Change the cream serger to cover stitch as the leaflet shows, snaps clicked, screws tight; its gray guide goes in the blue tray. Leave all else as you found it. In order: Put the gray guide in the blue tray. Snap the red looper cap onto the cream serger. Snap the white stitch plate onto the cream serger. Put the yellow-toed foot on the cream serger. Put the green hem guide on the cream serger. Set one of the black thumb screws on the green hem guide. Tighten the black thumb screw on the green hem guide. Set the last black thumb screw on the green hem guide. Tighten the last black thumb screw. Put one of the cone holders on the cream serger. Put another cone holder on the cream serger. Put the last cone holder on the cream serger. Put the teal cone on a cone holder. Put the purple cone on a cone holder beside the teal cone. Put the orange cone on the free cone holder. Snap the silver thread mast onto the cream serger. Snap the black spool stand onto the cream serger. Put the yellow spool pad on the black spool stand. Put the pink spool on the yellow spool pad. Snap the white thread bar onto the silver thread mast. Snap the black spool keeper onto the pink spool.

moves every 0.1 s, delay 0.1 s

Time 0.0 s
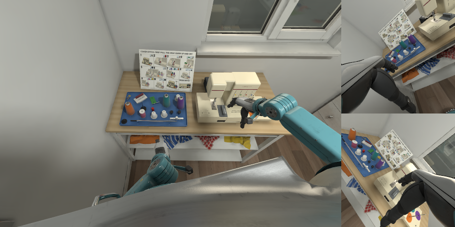C555 R579639345500600500476500597096t515488623i521606624m504606625e618584257 L495657302500600500523500403096t515512623i521394624m504394625e448611226 E486556

hold
R497507496
R493519491
R488531485
R484538481
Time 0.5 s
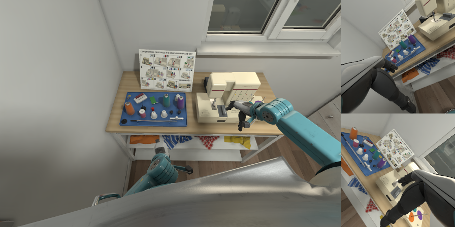C555 R577647342500600500476500597096t515488623i521606624m504606625e615588254 L495657302500600500523500403096t515512623i521394624m504394625e448611226 E486556

R484536481
R488529484
R493518491
R497508496
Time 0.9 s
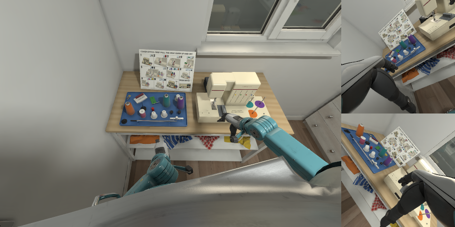C555 R572659336500600500476500597096t515488623i521606624m504606625e610593250 L495657302500600500523500403096t515512623i521394624m504394625e448611226 E486556

hold
hold
L500500502500501500500
L498497511501504499500
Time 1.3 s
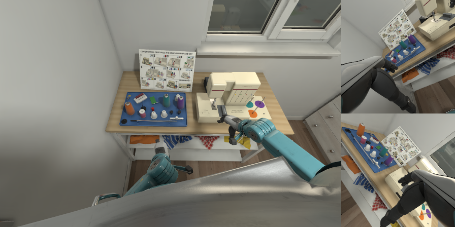C555 R571660335500600500476500597096t515488623i521606624m504606625e609594249 L495657302500600500523500403096t515512623i521394624m504394625e448611226 E486556

L495494521503509498500
R500500501 L493490531504514497500
L493487538504517497500
L493485540504518496500
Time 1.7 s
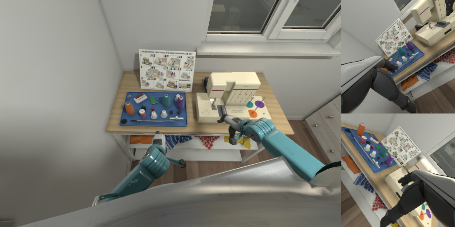C555 R571660335500600500476500597096t515488623i521606624m504606625e609594249 L493654312503600504508504400096t515512623i521394624m504394625e443610231 E486556

L493482538503519496500
L494479535503519497500e474487536
L496476533502519498500
L498469527501519500500
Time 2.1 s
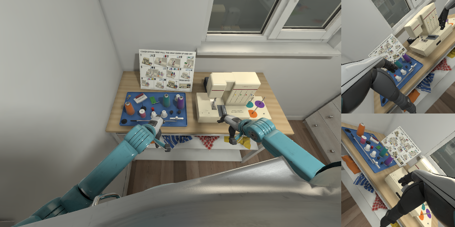C555 R571660335500600500476500597096t515488623i521606624m504606625e609594249 L491644330509599506477508403096t515512623i521394624m504394625e431605249 E486556

L502462520501518501500
L508456507500515504500
L515452494499511506500
L522455481498504505500
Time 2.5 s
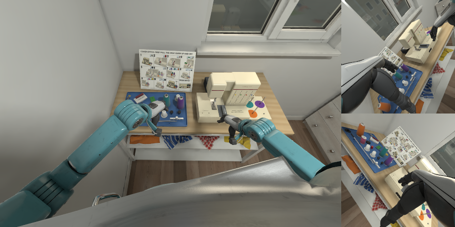C555 R571660335500600500476500597096t515488623i521606624m504606625e609594249 L494626333505600505456507411096t515512623i521394624m504394625e428598262 E486556

L527462472497497504500
L530469467497491503500
L530475466497487502500e533501505
L525483470498487501500e526498506
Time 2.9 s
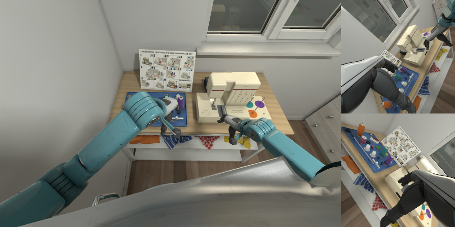C555 R571660335500600500476500597096t515488623i521606624m504606625e609594249 L505612320501600502465502406096t515512623i521394624m504394625e439597265 E486556

L518489478498490501500e517495508
L509494488499494500500e509496506
hold
hold
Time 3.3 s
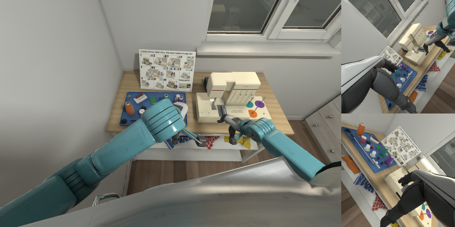C555 R571659335500600500476500597096t515488623i521606624m504606625e609594249 L510609314500600501474501403096t515512623i521394624m504394625e444596267 E486556

hold
B502499497
B508496488
B517491474
B526486461
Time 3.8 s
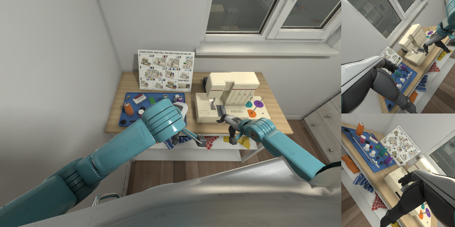C555 R571659336500600500476500597096t515488623i521606624m504606625e610594250 L510609314500600501474501403096t515512623i521394624m504394625e445596271 E486556

B534481450
B539477440
B543474433
B546473429
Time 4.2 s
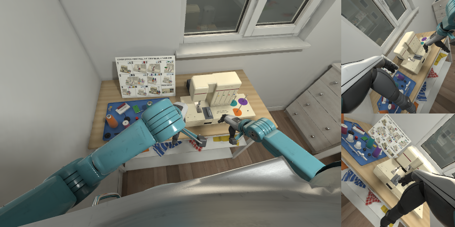C555 R571659335500600500476500597096t515488623i521606624m504606625e611594249 L510609314500600500474500403096t515512623i521394624m504394625e446596272 E486556

B548472427
B547472428
B544473431
B541476437
